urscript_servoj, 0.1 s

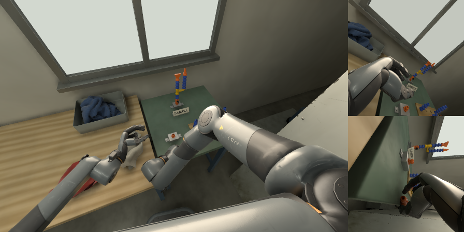R joints 68 7 -128 84 51 -105 121, 413 -112 820, -10 -74 -66, 95 -28 17, 14, tips 14 22 124, 26 69 125, 6 35 77, -13 41 67. L joints -6 45 -28 108 -163 -3 -78, 488 68 995, 34 -92 -18, -94 -35 0, 33, tips 17 -22 124, 26 -72 125, 6 -72 125, -13 -40 67. Torso joints 792. Base. Head -10 51. Camera 125 -13 1542, 62 -11 -78, -17 -98 0
servoj([1.1808, 0.1151, -2.2358, 1.4695, 0.8975, -1.8320, 2.1126]) # right
rq_move(219) # right
set_thumb([0.014, 0.022, 0.124]) # right
set_index([0.026, 0.069, 0.125]) # right
set_middle([0.006, 0.035, 0.077]) # right
set_ring([-0.013, 0.041, 0.067]) # right
servoj([-0.1083, 0.7867, -0.4945, 1.8873, -2.8375, -0.0468, -1.3614]) # left
rq_move(167) # left
set_thumb([0.017, -0.022, 0.124]) # left
set_index([0.026, -0.072, 0.125]) # left
set_middle([0.006, -0.072, 0.125]) # left
set_ring([-0.013, -0.040, 0.067]) # left
set_torso([0.792])
set_base([0.000, 0.000, 0.0000])
set_head([-0.1748, 0.8885])

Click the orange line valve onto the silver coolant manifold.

rq_move(234) # right
set_thumb([0.015, 0.030, 0.125]) # right
set_index([0.026, 0.065, 0.126]) # right
rq_move(166) # left
set_index([0.025, -0.072, 0.125]) # left
set_base([0.000, 0.000, -0.0001])
set_head([-0.1777, 0.8880])
